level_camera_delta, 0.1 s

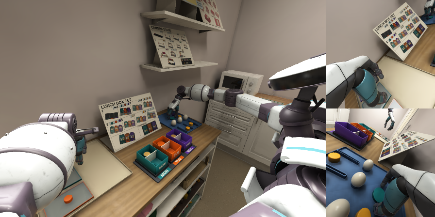R 125 603 1174, -1 100 0, -76 -1 -65, 37, tips 21 19 153, 22 98 155, 8 55 93. L -328 472 495, 0 100 0, 41 0 -91, 43, tips 22 -26 153, 34 -90 155, 9 -90 154. Base. Camera 628, 3 41 91, 100 -7 0

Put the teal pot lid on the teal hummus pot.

R500500500500500500487t500511500i500491500m500500500 L500500500500500500501t500500500i500500499 B500500500
